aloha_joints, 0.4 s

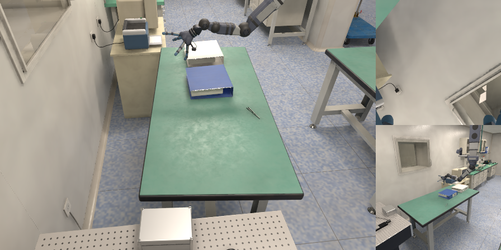R joints 20 35 72 0 -53 0, 648 -238 270, 76 -28 -59, 55 -20 81, 150, tips 0 -113 127, 114 0 129, 0 114 129, -114 0 129. Torso joints 502. Base. Camera 1308 1370 1049, -33 -70 -64, -90 43 0
[0.353, 0.612, 1.259, -0.003, -0.931, 0.003, 1.00, 0.000, -0.113, 0.127, 0.114, 0.000, 0.129, 0.000, 0.114, 0.129, -0.114, 0.000, 0.129, 0.502, 0.000, 0.000, 0.000]

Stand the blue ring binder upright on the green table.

[0.354, 0.615, 1.275, -0.004, -0.949, 0.004, 1.00, 0.000, -0.113, 0.127, 0.114, 0.000, 0.129, 0.000, 0.114, 0.129, -0.114, 0.000, 0.129, 0.458, 0.000, 0.000, 0.000]
